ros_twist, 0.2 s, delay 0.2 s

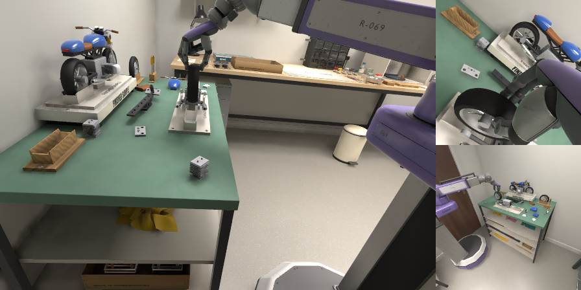R 575 -372 1070, -1 -1 -100, 100 -1 -1, 29, tips 15 25 122, 24 69 123, 6 69 123, -8 28 65, -16 31 57. Base. Camera 566 376 1201, -11 -87 -48, -99 7 11

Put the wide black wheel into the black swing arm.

twist: {linear: {x: 0.000, y: 0.001, z: -0.100}, angular: {x: 0.00, y: 0.00, z: 0.00}}
gripper: {position: 0.014}
thumb: {thumb_x: 0.000, thumb_y: 0.000, thumb_z: 0.000}
index: {index_x: -0.003, index_y: -0.005, index_z: -0.004}
middle: {middle_x: 0.000, middle_y: 0.000, middle_z: 0.000}
ring: {ring_x: 0.001, ring_y: 0.005, ring_z: -0.006}
little: {little_x: 0.000, little_y: 0.000, little_z: 0.000}
cmd_vel: {linear: {x: 0.000, y: 0.000}, angular: {z: 0.00}}
